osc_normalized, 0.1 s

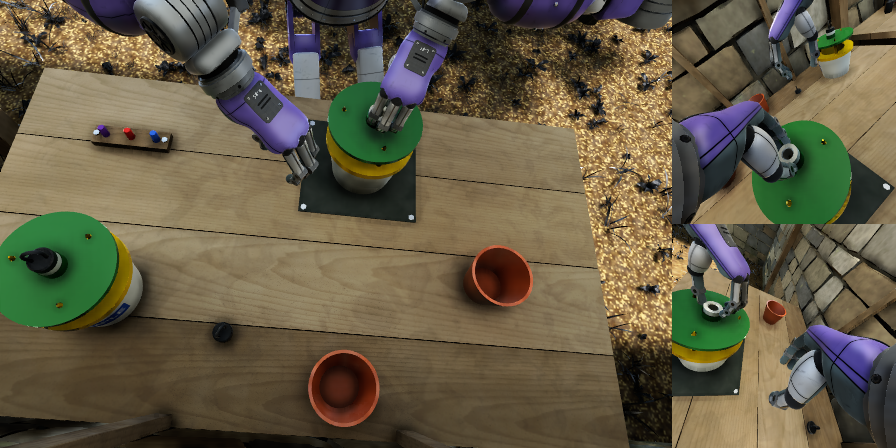R 472 -222 236, 0 0 -100, 67 75 0, 47, tips 15 16 124, 21 78 125, 4 77 125, -13 78 122. L 394 -49 200, -5 -13 -99, -85 52 -3, 28, tips 15 -23 124, 21 -67 125, 5 -65 125, -12 -60 122. Base. Camera 781 -252 751, -34 15 -93, 19 98 9

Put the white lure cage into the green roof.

[-0.070, -0.099, -0.050, -0.003, 0.001, -0.023, 0.22, 0.000, 0.000, 0.000, 0.000, 0.000, 0.000, 0.000, 0.000, 0.000, 0.000, 0.000, 0.000, 0.000, 0.000, 0.000, 0.000, 0.000, 0.000, 0.42, 0.000, 0.014, 0.001, 0.000, -0.013, 0.001, -0.001, -0.015, 0.003, 0.000, -0.006, 0.000, 0.000, 0.000, 0.000]
